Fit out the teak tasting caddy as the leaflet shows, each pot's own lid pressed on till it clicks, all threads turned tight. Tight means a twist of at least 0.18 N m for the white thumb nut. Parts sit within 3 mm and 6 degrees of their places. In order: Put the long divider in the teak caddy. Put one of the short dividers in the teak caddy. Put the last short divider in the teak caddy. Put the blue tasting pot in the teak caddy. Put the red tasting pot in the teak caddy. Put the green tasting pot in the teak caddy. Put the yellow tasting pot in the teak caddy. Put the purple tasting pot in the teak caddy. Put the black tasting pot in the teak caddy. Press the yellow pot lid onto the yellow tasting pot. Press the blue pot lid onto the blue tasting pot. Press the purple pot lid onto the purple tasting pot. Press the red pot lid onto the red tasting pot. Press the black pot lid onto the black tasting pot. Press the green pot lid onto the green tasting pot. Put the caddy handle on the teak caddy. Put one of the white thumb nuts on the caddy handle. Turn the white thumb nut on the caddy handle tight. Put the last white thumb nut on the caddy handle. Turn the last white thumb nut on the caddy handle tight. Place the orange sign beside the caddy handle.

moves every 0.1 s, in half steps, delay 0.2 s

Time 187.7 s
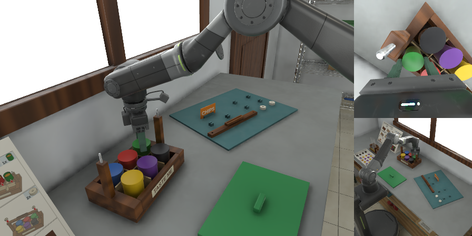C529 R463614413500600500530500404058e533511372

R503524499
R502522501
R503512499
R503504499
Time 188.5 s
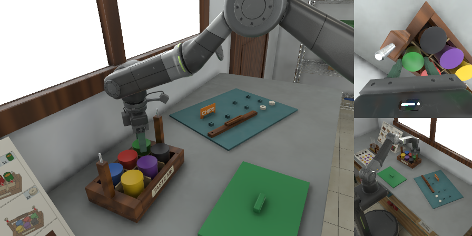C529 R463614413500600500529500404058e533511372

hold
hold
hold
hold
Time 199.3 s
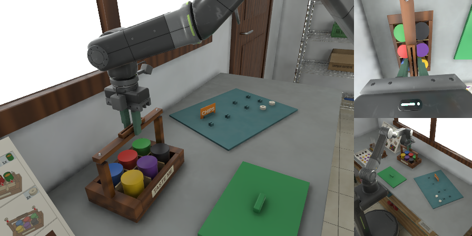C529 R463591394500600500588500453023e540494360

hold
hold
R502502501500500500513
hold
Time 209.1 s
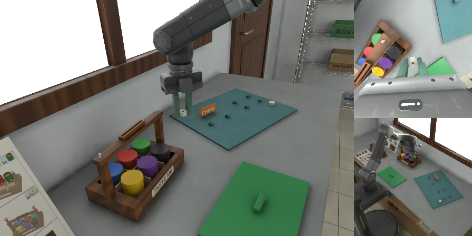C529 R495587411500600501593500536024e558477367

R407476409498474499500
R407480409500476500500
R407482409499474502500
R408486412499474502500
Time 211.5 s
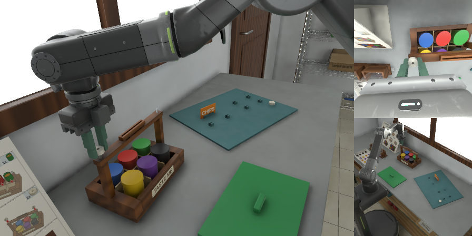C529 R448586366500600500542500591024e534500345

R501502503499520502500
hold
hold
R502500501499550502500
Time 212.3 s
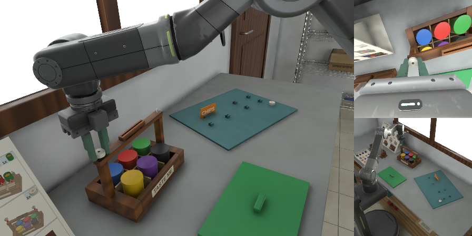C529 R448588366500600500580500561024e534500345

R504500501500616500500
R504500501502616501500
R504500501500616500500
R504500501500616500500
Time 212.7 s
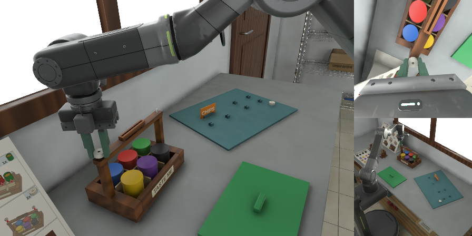C529 R448588366500600500598500479024e534500345

R504500501500614500500
R504500501500614500500
R504500501500616500500
R504500501500616500500
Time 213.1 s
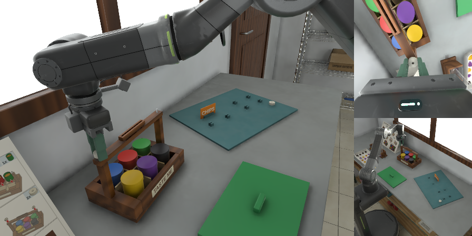C529 R448588366500600500557500418024e534500345

R504500501500614500500
R504500501500614500500
R504500501500616500500
R502500501500616500500
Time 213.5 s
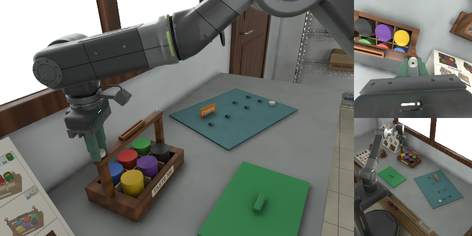C529 R448588366500600500465500406024e534500345

R502500501500614500500
R502500501500614500500
R502500501500616500500
R502500501500616500500
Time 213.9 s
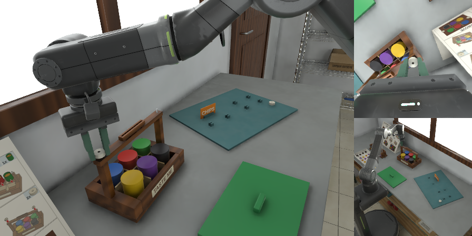C529 R448588366500600500410500455024e534500345

R502500501500614500500
R502500501500614500500
R502500501500616500511
R502500501500616500500
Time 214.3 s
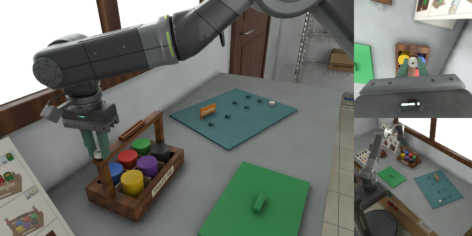C529 R448588366500600500412500548024e534501345

R502500501500598500500
R502500501500518500500
R504498501500432500500
R504496501500392500500
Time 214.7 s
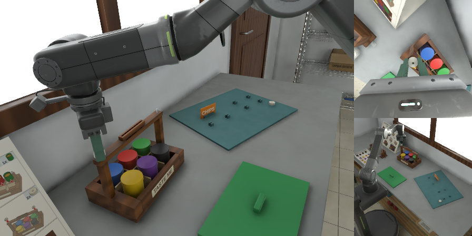C529 R448588366500600500465500594028e534500345

R504496501500384500500
R502498501500382500500
R503498499500382500500
R504498499500382500500
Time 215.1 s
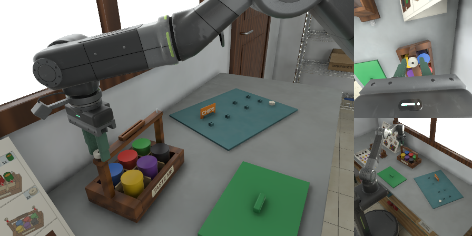C529 R448588366500600500415500553035e533501345

R504498501500382500500
R502498501500382500500
R502498501498384499500
R504498501498384499500
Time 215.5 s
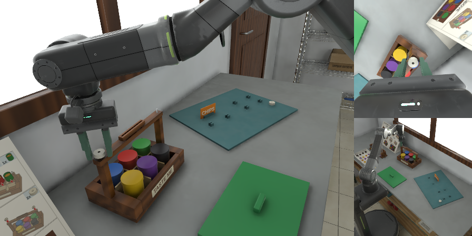C529 R448588366500600500409500458035e533500345

R504498501500382500500
R502498501500382500500
R503498499500384500500
R504498501500384500500
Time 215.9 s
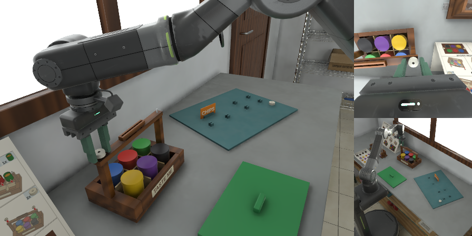C529 R448588366501600500474500403035e533501345

R504496501499382502500
R502498501500382500500
R502498501500382500500
R503498499500384500500
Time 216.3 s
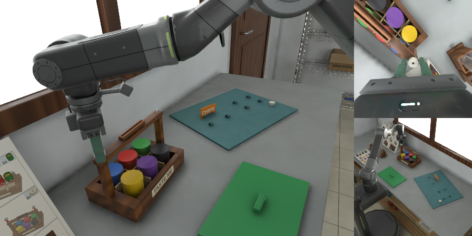C529 R448588366500600500558500418035e534500345

R504498501500384500500
R504498501500382500500
R502498501499382502500
R502498501499384502500
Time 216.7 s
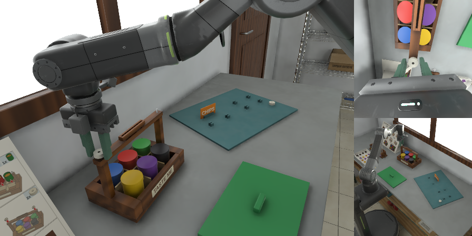C529 R448588366500600500598500481035e534500345

R504498501500384500465
R504498499500382500500
R503498499500398500500
R502496501500480500500
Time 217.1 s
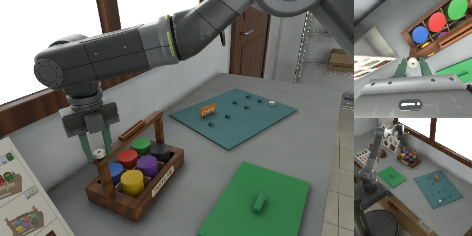C529 R448588366500600500570500571035e534500345

R502498501500568500500
R504498501500610500500
R502498501500616500500
R502498501500616500500
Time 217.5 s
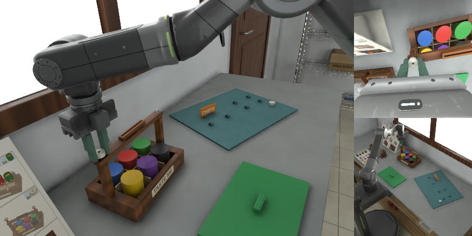C529 R448588366500600500573500568024e534500345

R502498501502618501500
R502498501502618501500
R502498501500618500500
R502498501500618500500
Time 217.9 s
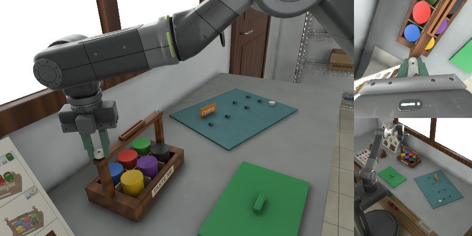C529 R448588366500600500599500488024e534500345

R502498501502616501500
R502498501500616500500
R502498501500618500500
R502498501502618501500
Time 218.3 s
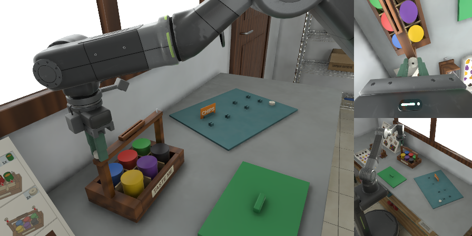C529 R448588366500600500563500422024e533501345

R502498501502618501500
R502498501500618500500
R502498501500616500500
R502498501502616501500
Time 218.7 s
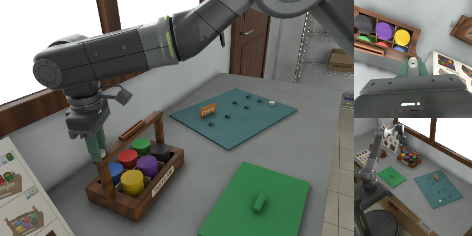C529 R448588366500600500480500402024e533501345

R502498501500618500500
R502498501500618500500
R504498501500618500500
R504498501500618500500
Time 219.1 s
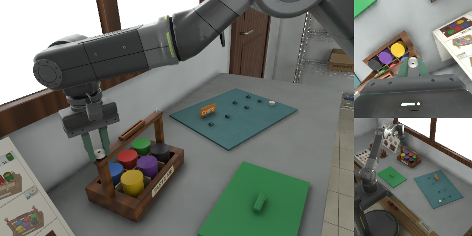C529 R448588366500600500412500452024e533501345

R504498501500616500500
R504498501500616500500
R504498501500618500511
R504498501500618500500
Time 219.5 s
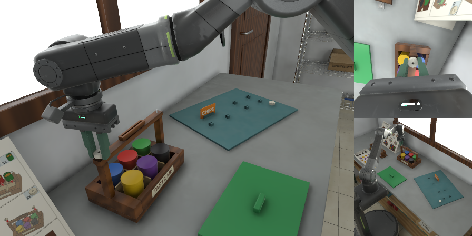C529 R448588366500600500407500537024e534500345

R504498501500610500500
R504498501500568500500
R502498501500524500500
R502498501500504500500
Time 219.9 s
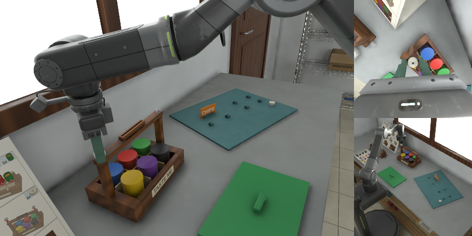C529 R448588366500600500473500596035e534500345

hold
hold
hold
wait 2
R506498502
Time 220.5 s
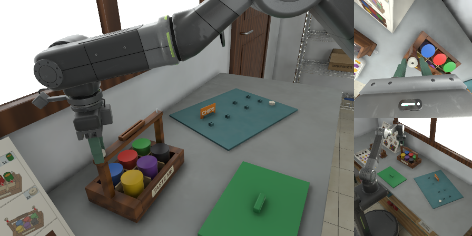C529 R448588366500600500477500597035e534500345

hold
hold
hold
R502496501500452500500
R502498501500402500500
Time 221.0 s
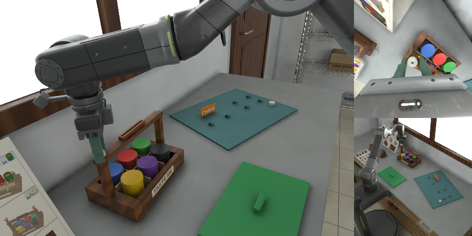C529 R448588366500600500477500597035e534500345

R504498501500384500500
R504498501500384500500
R504496501500384500500
R503498499500382500500
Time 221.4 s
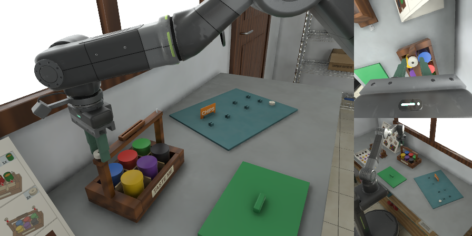C529 R448588366500600500415500553035e534500345

R503498499498382499500
R502498501498382499500
R503498503500384500500
R504498501500384500500
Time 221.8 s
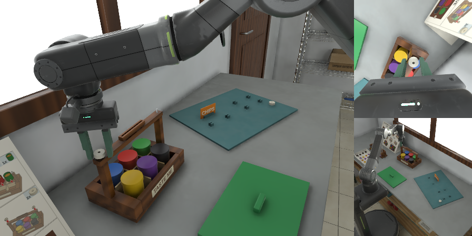C529 R448588366501600500402501479035e534500345

R503498499500382500500
R502498501500382500500
R504498501500382500500
R504498501500384500500
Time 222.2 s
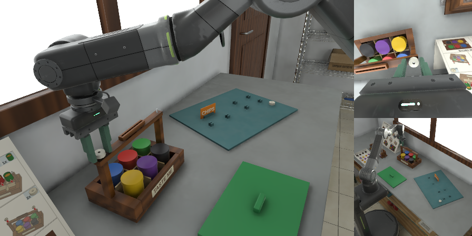C529 R448588366501600500454500411035e534500345

R502498501500384500500
R502498501500382500500
R504498499500382500500
R504498499500382500500
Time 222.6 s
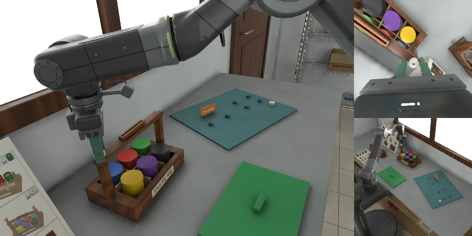C529 R448588367500600501548500413035e534500345

R502496501500384500500
R502498501500384500500
R504498501500382500500
R504498501500382500500
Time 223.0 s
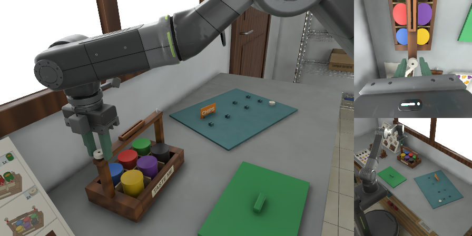C529 R448588366500600501598500481035e534500345

R502496501500384500500
R502498501498384499465
R503498499498382499500
R504498501499398502500
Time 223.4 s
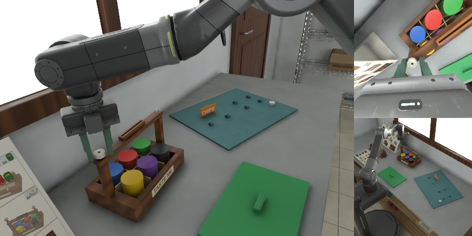C529 R448588366500600500577500563035e534500345

R504498501499480502500
R504498501500568500500
R503498503500610500500
R503498503500618500500
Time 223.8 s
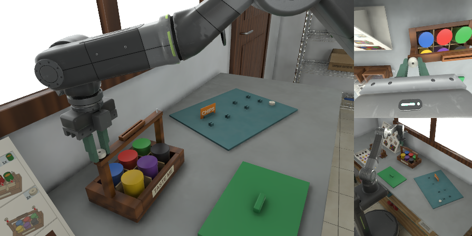C529 R448588366500600500557500583025e534500345

R503498503500620500500
R503498503500620500500
R503498503500620500500
R503498503500620500500
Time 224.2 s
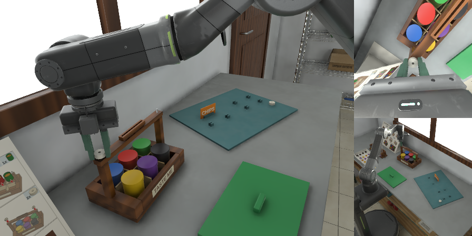C529 R448588366500600500600500500025e534500345

R503498503500620500500
R503498503500620500500
R503498503500620500500
R503498503500620500500
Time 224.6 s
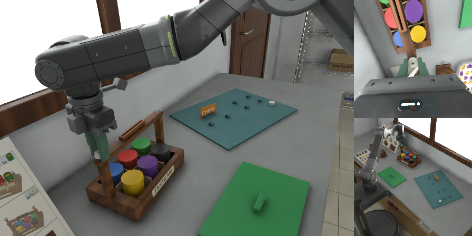C529 R448588366500600500564500423025e534500345

R503498503500622500500
R503498503500622500500
R503498503500620500500
R503498503500620500500
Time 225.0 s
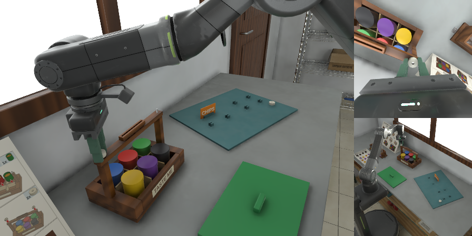C529 R448588366500600500492500400025e534500345

R503498503500620500500
R503498503500620500500
R502498505500620500500
R502498505500620500500
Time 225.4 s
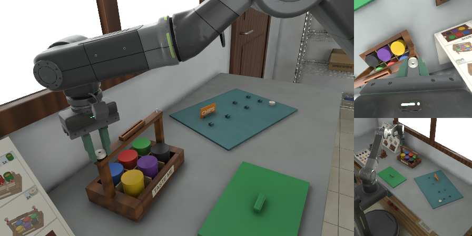C529 R448588366501600500419501442025e534500345

R502498505500620500500
R503498503500620500500
R503498503502620501500
R503498503502620501510
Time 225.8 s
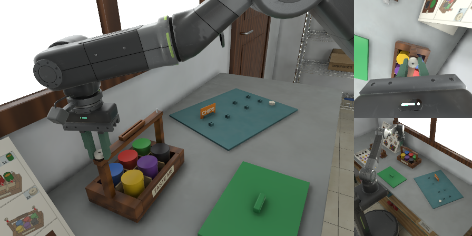C529 R448589366501600499403501525025e533501345

R503498503500620500500
R505498504500604500500
R505498504502524501500
R505498504502436501500
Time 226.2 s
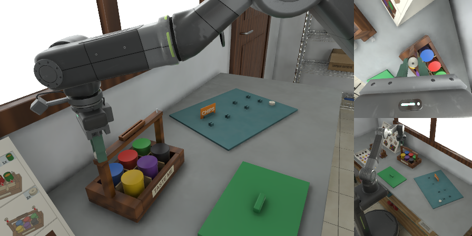C529 R448589366500600499456501590025e534500345

R502496501500392500500
R502498501500384500500
R502498501500382500500
R504498501500382500500
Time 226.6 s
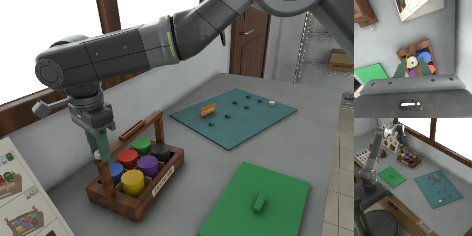C529 R448588367500600500421500562035e534500345

R504498499500384500500
R502498501500384500500
R502498501500382500500
R504498501500382500500
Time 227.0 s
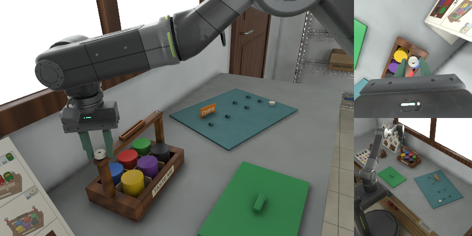C529 R448588366500600500405500469035e534500345

R504498501500382500500
R502496501500382500500
R502498501500384500500
R503498499500384500500
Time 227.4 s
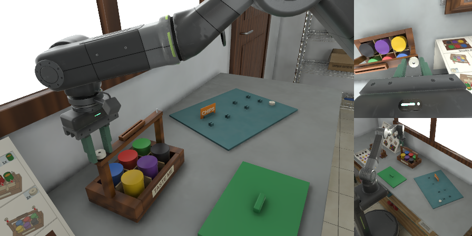C529 R448588367500600500464500407035e534500345

R504498499500382500500
R504498501500382500500
R502498501500384500500
R502498501500384500500
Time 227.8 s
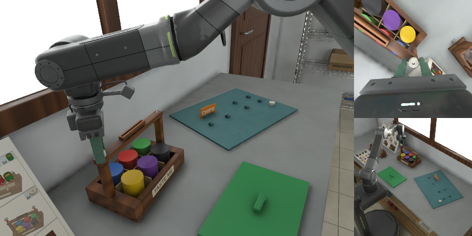C529 R448589366500600500549500413035e534500345

R502498501500382500500
R504498501500382500500
R504498501500382500500
R503496499500384500500
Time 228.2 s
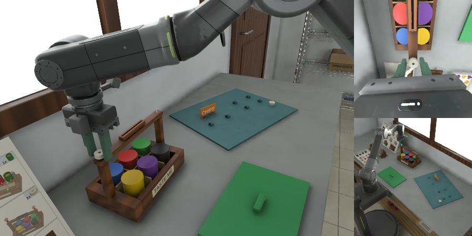C529 R448589367500600500598500481035e534500345

R503496499499384502500
R502498501499382502465
R504498501500382500500
R504498501500392500500
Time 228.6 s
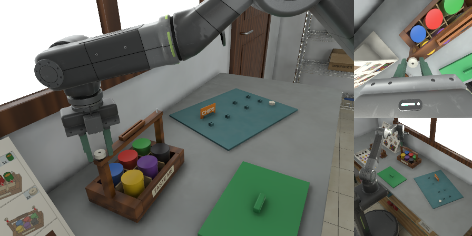C529 R448588366500600500577500564035e534500345

R504498501500432500500
R504498501500474500500
hold
hold
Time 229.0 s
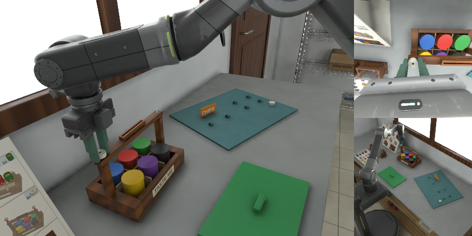C529 R448588366500600500535500594026e534500345

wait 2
R505498504500550500500
R505498504500598500500
R504498501500618500500
R504498501500620500500
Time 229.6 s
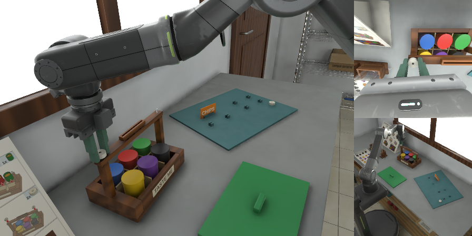C529 R448588366500600500547500588026e534500345

R504498501500618500500
R504498501500618500500
R502498501500618500500
R502498501500618500500
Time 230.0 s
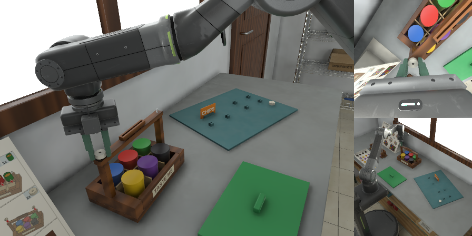C529 R448588366500600500600500510026e534500345

R501498503500616500500
R501498503500616500500
R501498503500618500500
R501498503500618500500
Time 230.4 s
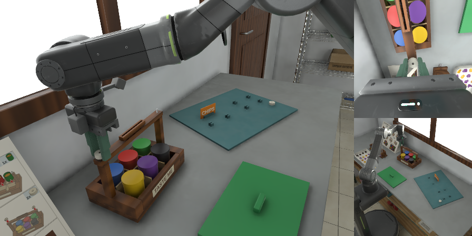C529 R448588366500600500571500430026e534500345

R501498503500618500500
R501498503500618500500
R501498503500618500500
R501498503500618500500
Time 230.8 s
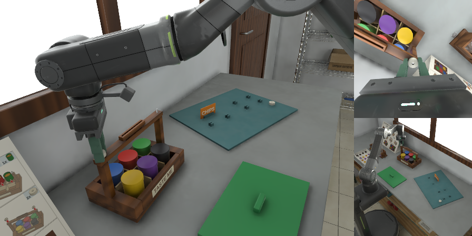C529 R448589366500600500491500400026e534500345

R502498505500618500500
R502498505500616500500
R502498505500616500500
R502498505500618500500
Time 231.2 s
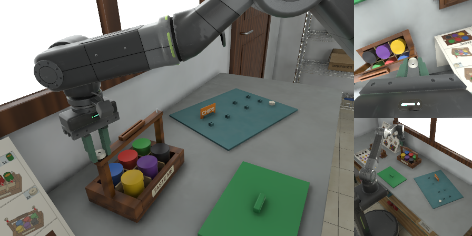C529 R448589366500600500418500443026e534500345

R504498506500618500500
R504498506500618500500
R504498506500618500500
R506498506501618498510
